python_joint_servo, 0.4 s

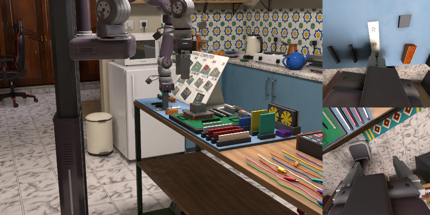R joints 40 10 35 113 0 22 -40, 291 -379 296, 0 0 -100, 0 -100 0, 94. L joints 11 55 49 86 0 -11 -11, 314 239 37, 0 0 -100, 0 -100 0, 8. Torso joints 913. Base. Camera 39 -1748 512, 12 96 -24, 99 -13 -1
right.servo_j([0.690, 0.179, 0.618, 1.968, 0.001, 0.378, -0.690])
right.gripper.move(0.094)
left.servo_j([0.195, 0.968, 0.858, 1.505, 0.006, -0.188, -0.198])
left.gripper.move(0.008)
torso.move(0.913)
base.move(0.000, 0.000, 0.000)

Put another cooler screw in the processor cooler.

right.servo_j([0.690, 0.180, 0.618, 1.968, 0.001, 0.377, -0.691])
left.servo_j([0.194, 0.916, 0.863, 1.548, -0.003, -0.188, -0.183])
left.gripper.move(0.000)
